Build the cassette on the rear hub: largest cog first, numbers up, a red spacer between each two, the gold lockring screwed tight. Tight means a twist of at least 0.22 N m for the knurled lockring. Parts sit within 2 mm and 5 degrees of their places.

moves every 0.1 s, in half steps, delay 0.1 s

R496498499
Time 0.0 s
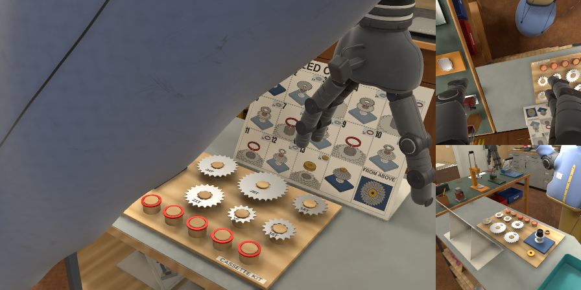C529 R547580395500600501439500579152t500408677i515590678m485590678e509486291

B499501503
B497505513
R495496503 B494509525
B490513537
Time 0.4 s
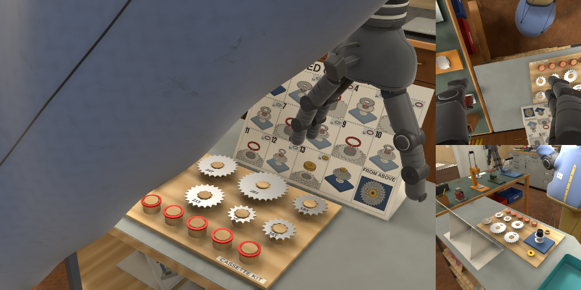C529 R545580400500600501437499578152t500408677i515590678m485590678e509486293

B487517548
B485520558
B482523565
R498498498 B480525571
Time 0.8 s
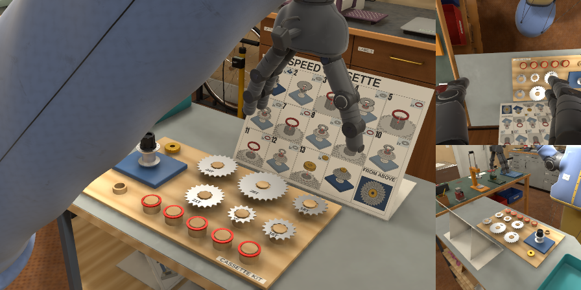C529 R529580428500600501426500567152t500408677i515590678m485590678e510486315

B480526576
B479527578
B479527577
B480526575
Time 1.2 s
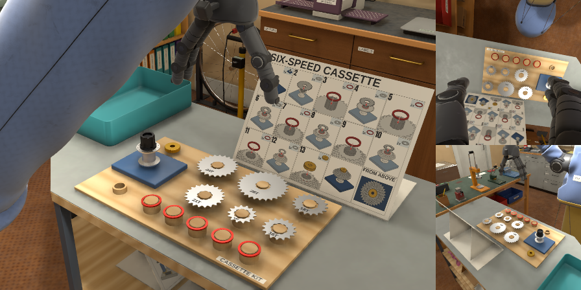C529 R499580464500600500413500549152t500408677i515590678m485590678e506486348

B481525570
B483522562
B485519554
B489515543
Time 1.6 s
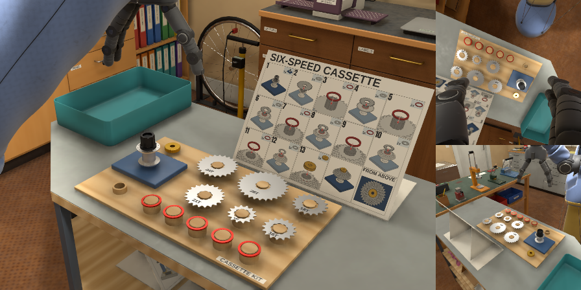C529 R465580490500600500405500530152t500408677i515590678m485590678e495486379

B492511531
B495507519
hold
hold
